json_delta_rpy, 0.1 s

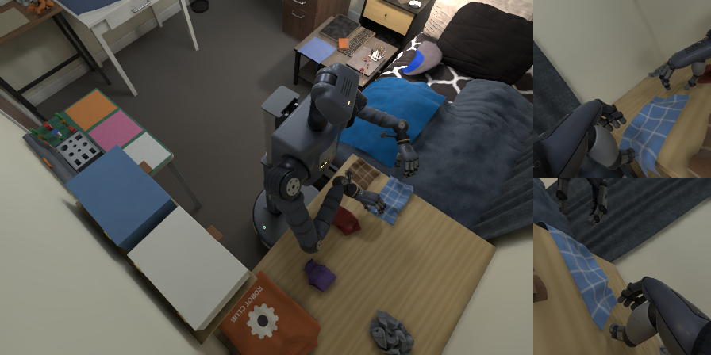R 393 85 23, 58 -9 -81, 75 43 50, 38, tips 15 20 124, 21 73 125, 4 74 126, -13 74 122, -28 76 110. L 403 321 52, 32 -44 -84, -69 50 -53, 45, tips 15 -17 125, 21 -77 126, 4 -77 125, -13 -77 122, -28 -80 109. Base. Camera 301 -566 1310, -29 33 -90, 79 62 -3

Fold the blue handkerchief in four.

{"right": {"position": {"x": 0.8, "y": -3.0, "z": 4.2}, "rotation": {"roll": 0.4, "pitch": 1.6, "yaw": 1.4}, "grip": 0.42}, "left": {"position": {"x": 2.5, "y": -0.1, "z": 4.5}, "rotation": {"roll": 0.5, "pitch": -0.1, "yaw": -2.6}, "grip": 0.52}}
